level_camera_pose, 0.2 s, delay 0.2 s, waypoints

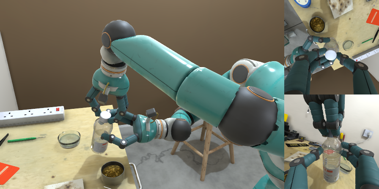R -93 430 605, -95 -20 -26, -18 -33 93, 42, tips 0 -29 145, 12 32 147, -12 28 146. L -91 378 595, -19 96 21, -96 -23 17, 20, tips 0 19 145, 12 -20 147, -12 -17 146. Camera 549, 1 47 88, 100 -2 0
R477607401405480474482467593042t500500500i500500500m500500500 L477594399481596521404477517020t500500500i500500500m500500500

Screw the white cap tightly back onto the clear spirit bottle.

R477607401405480474482467593027t500540481i500466489m500469489 L478595399481596522459472587005t500483493i500516494m500509497
